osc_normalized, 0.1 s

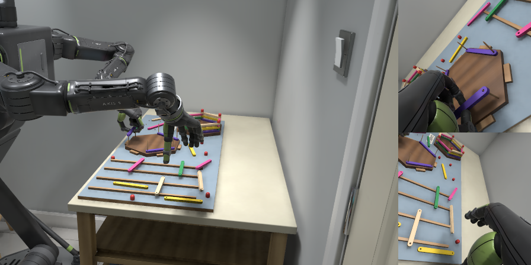R 619 -231 176, 2 7 -100, 33 94 7, 96, tips 15 -12 123, 21 106 124, 4 106 125, -13 107 122, -28 104 102. L 374 183 58, 5 15 -99, -100 1 -5, 1, tips 18 -35 106, 18 -57 108, 7 -44 65, -10 -42 57, -22 -41 52. Base. Camera 760 -1135 557, -9 94 -34, 99 11 5

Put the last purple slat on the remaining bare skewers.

[0.000, 0.000, 0.000, 0.000, 0.000, 0.000, -1.00, 0.000, 0.000, 0.000, 0.000, 0.000, 0.000, 0.000, 0.000, 0.000, 0.000, 0.000, 0.000, 0.000, 0.000, 0.000, 0.000, -0.001, -0.034, 0.000, 0.000, 0.000, 0.99, 0.000, 0.000, 0.000, 0.000, 0.000, 0.000, 0.000, 0.000, 0.000, 0.000, 0.000, 0.000, 0.000, 0.000, 0.000, 0.000, 0.000, 0.000]
